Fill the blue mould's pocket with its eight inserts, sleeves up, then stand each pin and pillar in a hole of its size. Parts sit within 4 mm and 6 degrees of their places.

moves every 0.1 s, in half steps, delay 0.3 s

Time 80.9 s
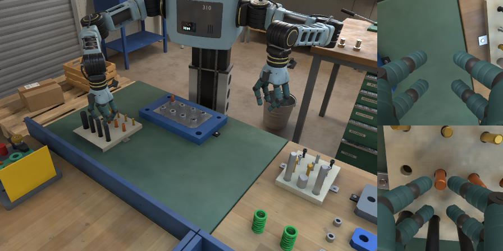C535 R424662491500600500587500450015t519484631i519516631m481515631r481485631e407600566 L567627463500600500559500419027t518521631i519478631m481479631r481521631e620587516

Ri500495500r500504500
Rt500499500i500500499m500496500r500504500
Rt500499500i500500499m500496500r500504500
Rr500504501
Rm500496500r500504500
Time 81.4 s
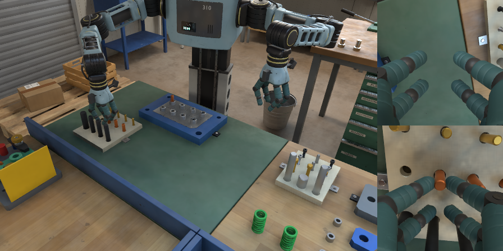C535 R424662491500600500587500450009t519487631i519513632m481512631r481488631e407600566 L567627463500600500559500419027t518521631i519478631m481479631r481521631e620587516

Rm500496501r500505500
R500498503t500501500m500498501r500502500
Rt500504498i500495498m500496498r500506497
Rt500508497i500489496m500491495r500511495
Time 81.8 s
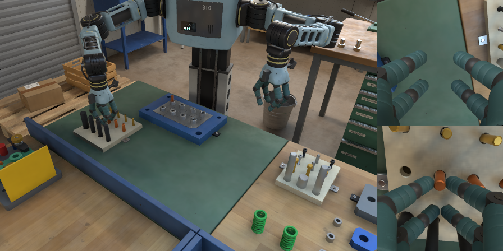C535 R424662491500600500587500450011t519486631i519513631m481508631r481492631e407600566 L567627463500600500559500419027t518521631i519478631m481479631r481521631e620587516

Rt500509496i500486495m500488493r500514493
R500494503t500508497
R500486503i500488495r500512494
R500470503
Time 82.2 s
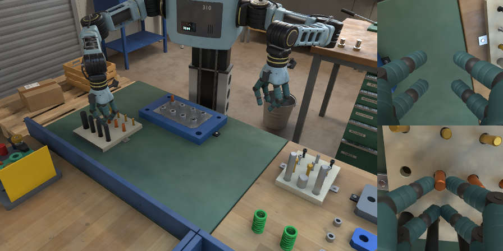C535 R425662491500600500587500450008t519488630i519512630m481507631r481494631e407600566 L567627463500600500559500419027t518521631i519478631m481479631r481521631e620587516

R500452503
R509442502
R524444506
R558458510
